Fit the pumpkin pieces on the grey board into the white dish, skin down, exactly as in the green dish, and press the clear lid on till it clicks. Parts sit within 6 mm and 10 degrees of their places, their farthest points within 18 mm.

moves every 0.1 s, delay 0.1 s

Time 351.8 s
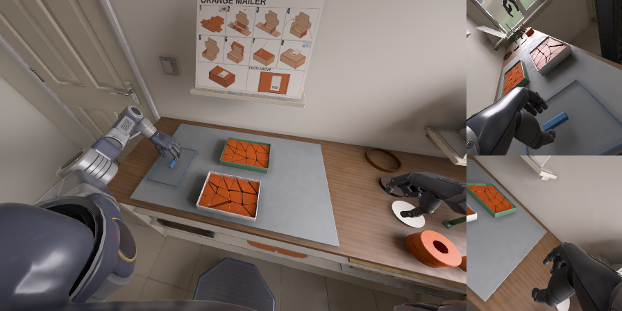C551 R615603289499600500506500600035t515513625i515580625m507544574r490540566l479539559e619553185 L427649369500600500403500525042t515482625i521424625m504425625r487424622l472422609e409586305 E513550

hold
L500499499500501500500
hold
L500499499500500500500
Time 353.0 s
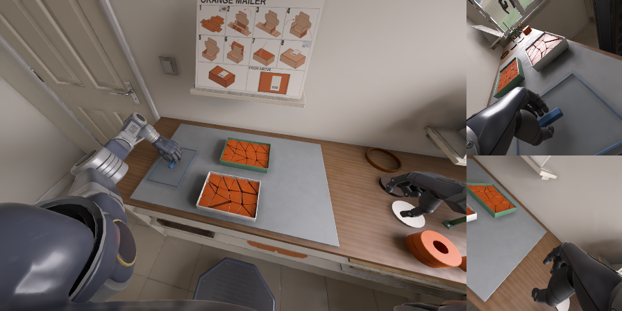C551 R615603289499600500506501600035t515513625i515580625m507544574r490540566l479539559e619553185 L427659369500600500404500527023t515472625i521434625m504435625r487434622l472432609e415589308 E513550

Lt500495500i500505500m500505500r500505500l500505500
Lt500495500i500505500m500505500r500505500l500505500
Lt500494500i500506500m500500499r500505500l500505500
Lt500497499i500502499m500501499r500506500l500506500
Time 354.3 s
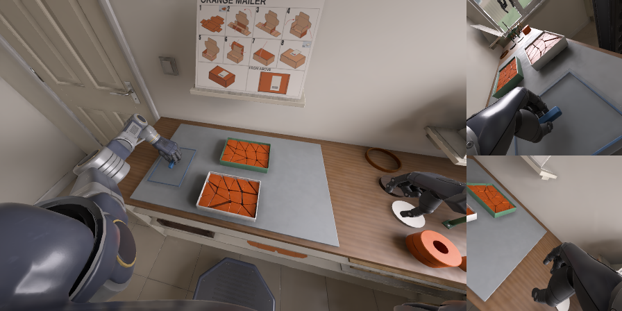C551 R615603289499600500506500600035t515513625i515580625m507544574r490540566l479539559e619553185 L427659369500600500404500527012t516467624i521439625m503440625r488441622l472443609e415589308 E513550

L500488499
L500482498e490492496
L500477498
R500500498 L500474498
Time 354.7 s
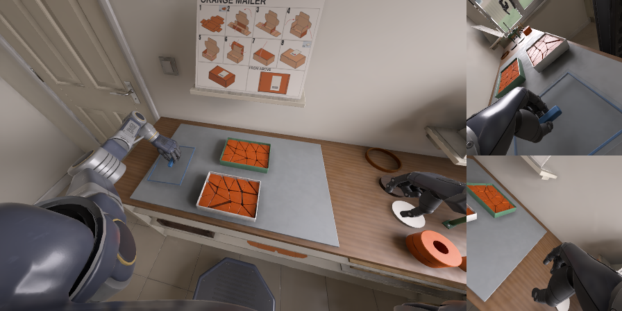C551 R615603289499600500506501600035t515513625i515580625m507544574r490540566l479539559e619553185 L427654369500600500404500527012t516467624i521439625m503440625r488441621l472443609e411586306 E513550

L500476499
L500482499t500476490r500503499
L501490499
L500495499
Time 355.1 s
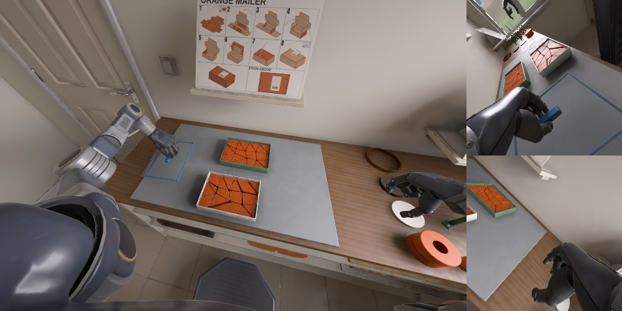C551 R615603289499600500506500600035t515513625i515580625m507544574r490540566l479539559e619553185 L427645369500600500404500527012t516466624i521439625m503440625r487441621l472443609e408584305 E513550

hold
hold
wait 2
Lt499476491
hold
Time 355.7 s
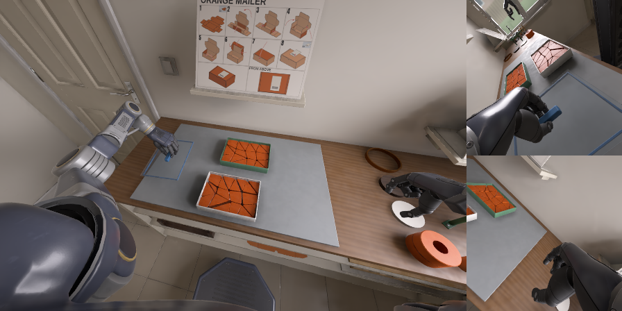C551 R615603289499600500506500600035t515513625i515580625m507544574r490540566l479539559e619553185 L427645369500600500404500527012t516466624i521439625m503440625r487441621l472443609e408584305 E513550

hold
L504499496500497500500
L510498493500494500500
L517497489500489500500
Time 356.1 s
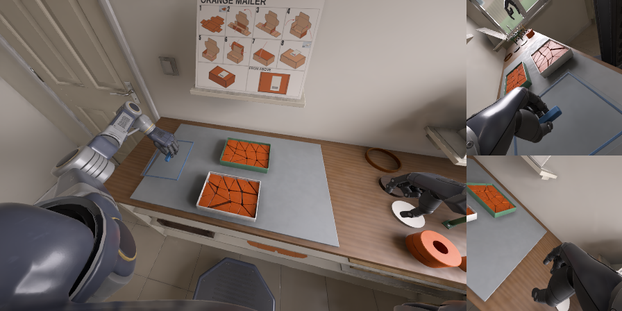C551 R615603289499600499506501600035t515513625i515580625m507544574r490540566l479539559e619553185 L428645368500600500403500524012t516467624i521439625m503440625r487441621l472443609e406586302 E513550

L524497484500485500500e482515472
L528497482500483500500e483516469
L530497481500482499500e487517470
L531498481500481499500e490517472
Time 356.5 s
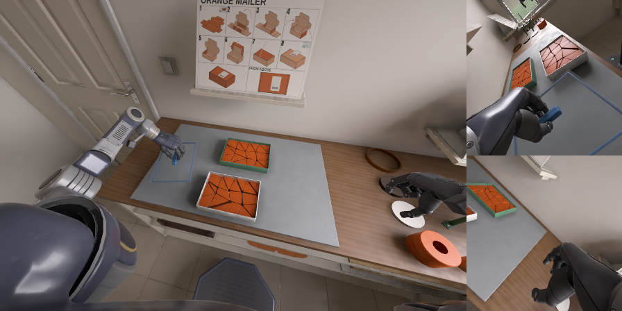C551 R615603289499600500506500600035t515513625i515580625m507544574r490540566l479539559e619553185 L437644363500600500400500505012t516467624i521439625m503440625r487441621l472443609e400591293 E513550

L531499482500481499500t498476490m501508497e493515474
L530499482500481499500
L530498481500481499500
L530499481500482499500
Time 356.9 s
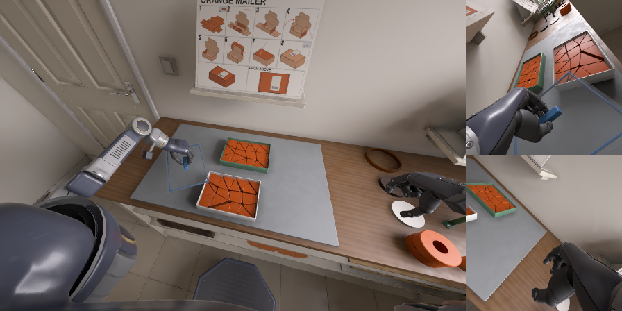C551 R615603289499600499506501600035t515513625i515580625m507544574r490540566l479539559e619553185 L452644354501600500404501473012t515467624i521439625m504440625r487441622l472443609e396599278 E513550

L530499481500482499500
L530499482500481500500e500508487
L530498482500481500500
L530498481500482499500
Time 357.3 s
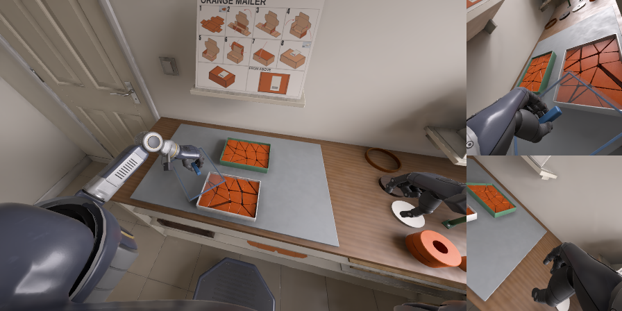C551 R615603289499600500506501600035t515513625i515580625m507544574r490540566l479539559e619553185 L465644346500600501415501447012t515467624i521439625m504440625r487441622l472443609e396604272 E513550

L529499481500481499500
L529499482500481499500
L530499482500481500500
L530499482500481500500
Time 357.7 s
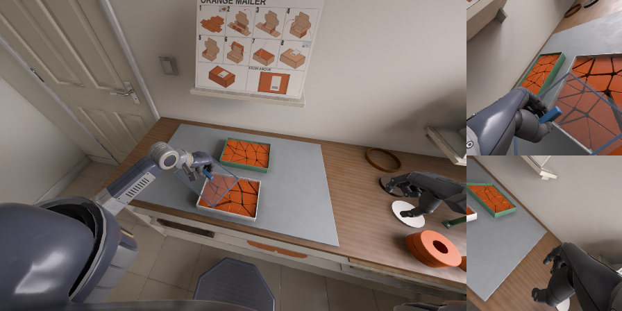C551 R615603289499600500506501600035t515513625i515580625m507544574r490540566l479539559e619553185 L476643339502600501431502428012t515467624i521439625m504440625r487441622l472443609e400609270 E513550

L529498482500481500500
L527498483500482500500
L525498485501483499500
L519499488501487500500
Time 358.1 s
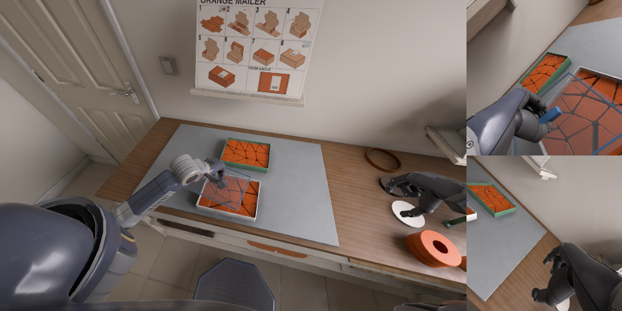C551 R615603289499600500506501600035t515513625i515580625m507544574r490540566l479539559e619553185 L490643331501600502456502410012t515467624i521439625m504440625r487441622l472443609e415622271 E513550

L512499492500492500500
L505499496
L500499498500499500500
hold
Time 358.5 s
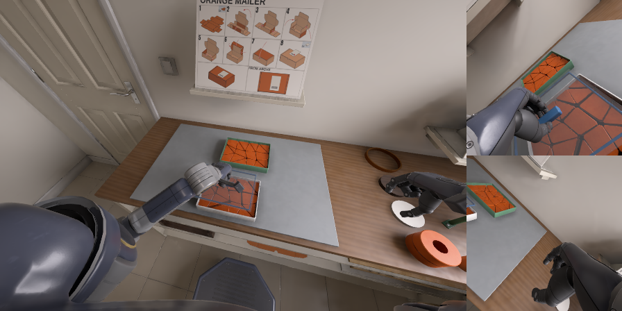C551 R615603289499600500506500600035t515513625i515580625m507544574r490540566l479539559e619553185 L495643328501600502466502406012t515467624i521439625m504440625r487441622l472443609e419624273 E513550

hold
hold
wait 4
L498500500
hold
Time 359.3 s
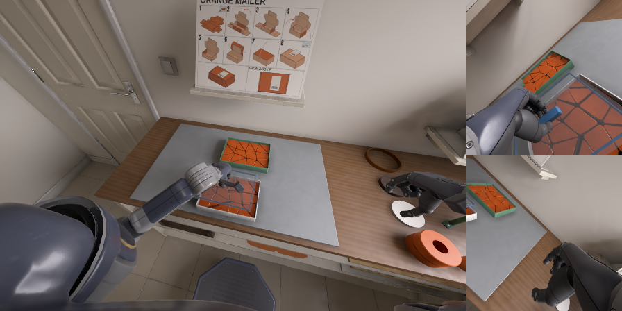C551 R615603289499600500506500600035t515513625i515580625m507544574r490540566l479539559e619553185 L495643328501600502466502406012t515467624i521439625m504440625r487441622l472443609e419624273 E513550

L498499499
hold
L499499499
hold
L502501497
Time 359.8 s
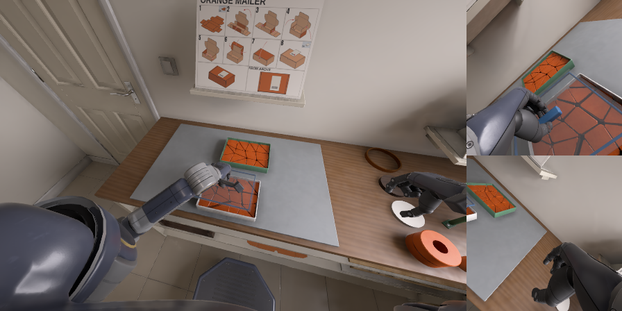C551 R615603289499600500506500600035t515513625i515580625m507544574r490540566l479539559e619553185 L495643328501600502466502406012t515467624i521439625m504440625r487441622l472443609e419624272 E513550

L505503493500499500500
L508505490500498500500t498477491
L509506489500498500500
L507507490
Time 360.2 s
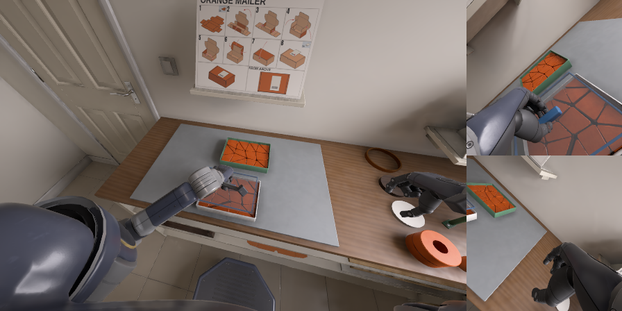C551 R615603289499600500506500600035t515513625i515580625m507544574r490540566l479539559e619553185 L498645325501600502468502405012t515467624i521439625m504440625r487441622l472443609e421625272 E513550

L504508493
L502508496499499500500
L500507498
L499506499500500500500
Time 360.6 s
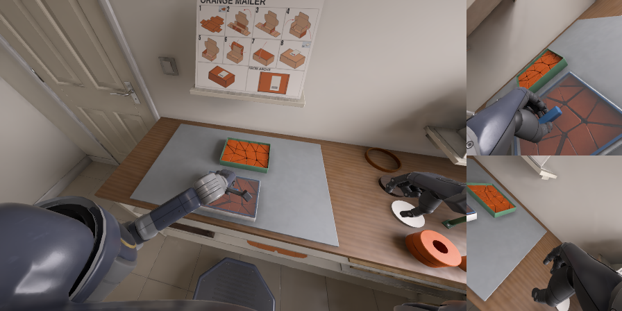C551 R615603289499600500506500600035t515513625i515580625m507544574r490540566l479539559e619553185 L500649323501600501469501405012t515467624i521439625m504440625r487441622l472443609e422626270 E513550

L498504500
L499501499
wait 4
L499501499t498475490i499515494m501509496r501504498
L499504499t498474489
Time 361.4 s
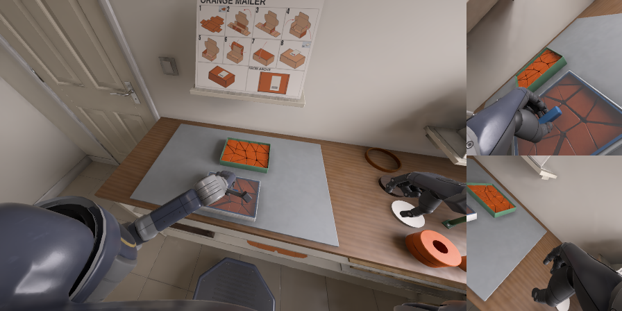C551 R615603289499600500506500600035t515513625i515580625m507544574r490540566l479539559e619553185 L500650323501600501469501405012t515467624i521439625m504440625r487441622l472443609e422626270 E513550

L499506499i500516494
L499509499
L499512499
L499515499t503472488i499515494m500508497r500503499
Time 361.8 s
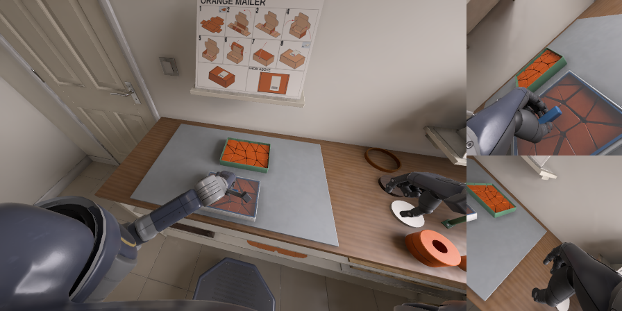C550 R615603289499600500506500600035t515513625i515580625m507544574r490540566l479539559e619553186 L500650323501600502469502405012t515467624i521439625m504440625r488441621l472443609e421626270 E513550

L499516500
L499518500
hold
hold
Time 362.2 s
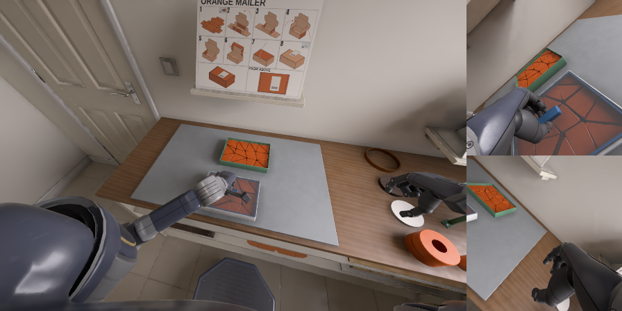C550 R615603290499600500506500600035t515513625i515580625m507544574r490540566l479539559e619553187 L500651324502600502469503405012t515466623i520438625m504439625r487440621l472443609e421626270 E513550

hold
L499513500
L499509500
L499504500
L499499500
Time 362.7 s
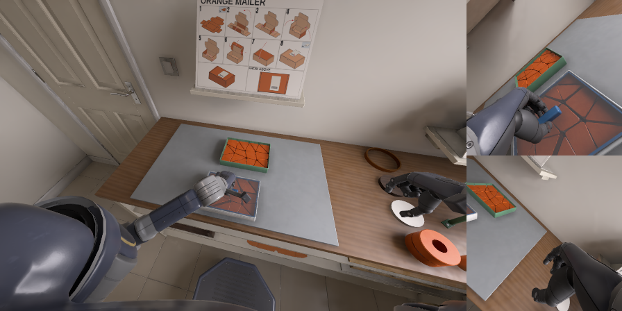C550 R615603289499600500506500600035t515513625i515580625m507544574r490540566l479539559e619553186 L500650324501600502468502405012t515466623i520438625m504439625r487440621l472443609e421626270 E513550

L499498499
L499497499
hold
L499497499
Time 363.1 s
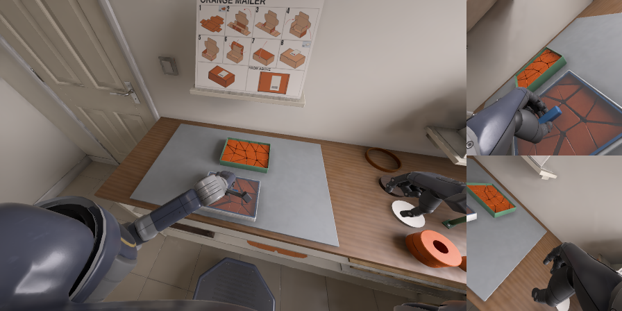C551 R615603289499600499506501600035t515513625i515580625m507544574r490540566l479539559e619553185 L499650323501600501469501405012t516466624i520439625m504439625r487440621l472443609e422626269 E513550

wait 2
L499499499t501486496i500508498m500504499r500502500
L499500499t500499500i500500501m500501500r500501500
Lt500501500i500498500m500498500r500498500l500498500
Lt500502500i500497500m500497500r500497500l500497500
L499497499t500503499i500496499m500496499r500496500l500495500
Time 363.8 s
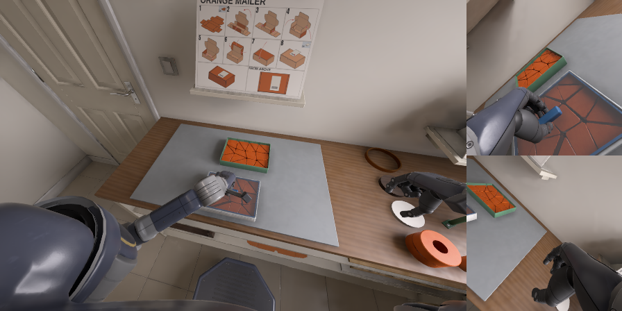C551 R615603289499600500506500600035t515513625i515580625m507544574r490540566l479539559e619553185 L500650323501600502469502405016t516468624i520437626m504438626r487439622l472442609e422626269 E513550

L499491499t500508500i500493500m500493500r500491500l501491500
L498483498t500516500i500485500m500485500r501488500l500480500
L495475496t500519500i500482500m500481500r501482500l499479501e503498509
L490468493i501487500r500485500l500483500
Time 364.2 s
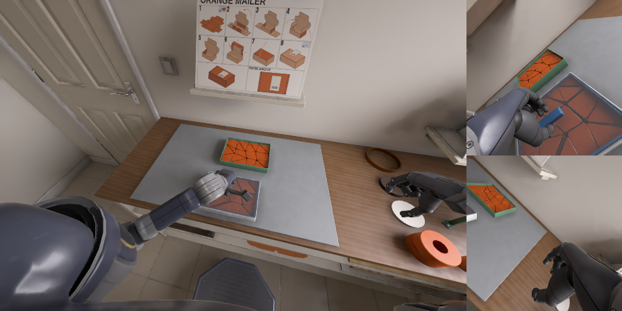C551 R615603289499600500506500600035t515513625i515580625m507544574r490540566l479539559e619553185 L499646323501600501469502405032t515476624i520429626m504430625r487430622l472431610e423626270 E513550

L486465490l501491499
L483464487t500503500
L483465487
L487473490
